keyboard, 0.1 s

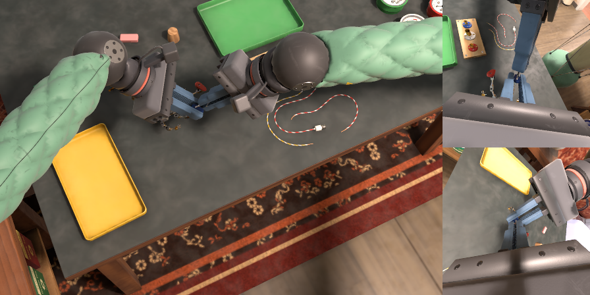R -24 824 457, -70 71 6, -63 -66 41, 4. L -47 853 458, 70 71 -6, -8 0 -100, 12. Camera 964, 0 91 41, 100 0 0

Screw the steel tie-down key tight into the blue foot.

R> d1 k8 e8 j1 x4 L> r1 x11
